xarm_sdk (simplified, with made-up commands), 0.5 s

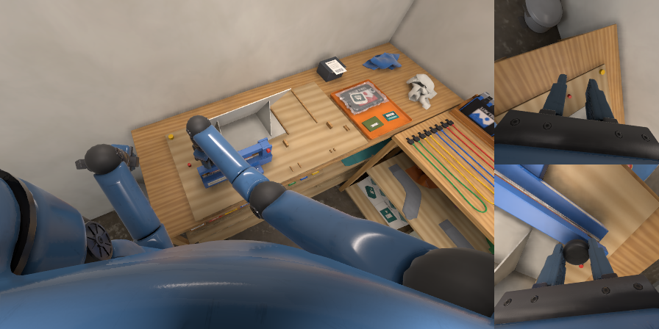R 483 191 964, 0 0 -100, -96 27 0, 37. L 400 440 1073, 41 29 -86, 90 2 43, 32. Base. Camera 94 5 1711, 46 4 -89, 9 -100 0
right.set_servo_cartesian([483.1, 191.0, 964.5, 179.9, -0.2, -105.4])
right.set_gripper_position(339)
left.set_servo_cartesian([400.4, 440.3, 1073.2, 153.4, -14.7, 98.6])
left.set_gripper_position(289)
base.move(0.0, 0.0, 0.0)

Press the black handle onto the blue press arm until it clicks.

right.set_servo_cartesian([482.5, 191.0, 957.2, 179.9, -0.1, -105.4])
right.set_gripper_position(250)
left.set_servo_cartesian([400.4, 440.6, 1073.1, 153.4, -14.7, 98.6])
